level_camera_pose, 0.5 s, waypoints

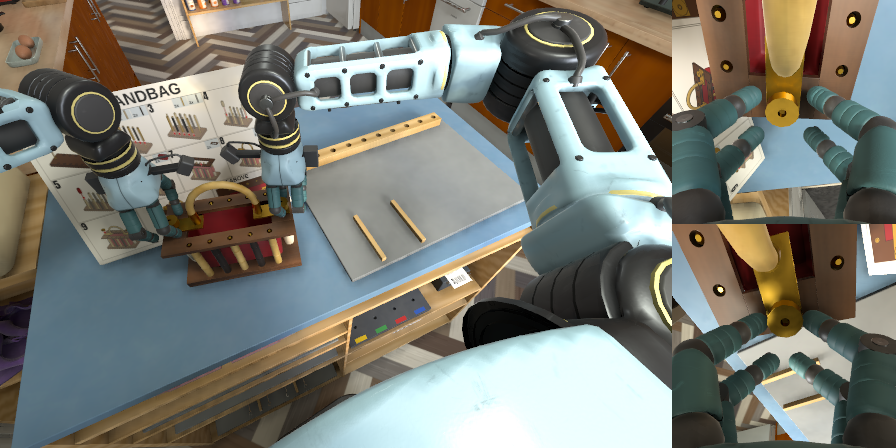R -80 413 349, 0 100 0, -1 0 100, 25, tips 17 -20 130, 19 21 131, -19 12 127, -19 -12 127. L -293 413 304, 0 100 0, 25 0 -97, 33, tips 19 25 131, 19 -25 131, -19 -25 131, -19 25 131. Base. Head -31 54. Camera 557, 0 81 59, 100 0 0
R480603337500600500499500600025t500500500i500500500m500500500r500500500 L427603326500600500525500403033t500500500i500500500m500500500r500500500 B500500500 E500500

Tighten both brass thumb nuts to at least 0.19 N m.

R480603338500600499479501598025t501498501m500509503r500491503 L425603324500600500550500413033m500500501 B500500499
